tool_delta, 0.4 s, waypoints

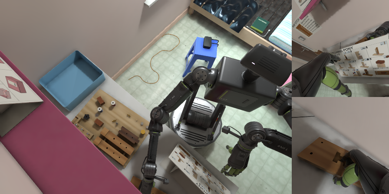R 42 1241 -129, 24 97 -11, -45 1 -89, 32, tips 15 15 125, 15 80 125, 6 44 74, -10 40 66, -21 39 60. L 387 910 35, 0 100 0, 31 0 95, 96, tips 15 12 123, 21 -106 124, 4 -106 125, -13 -107 122, -28 -104 102. Base. Camera 1261, 1 93 36, 100 -1 0

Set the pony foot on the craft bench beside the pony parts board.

R500500500500500500478t501526495i502479496m500500497r500500498l500500498 L500500500 B500500500
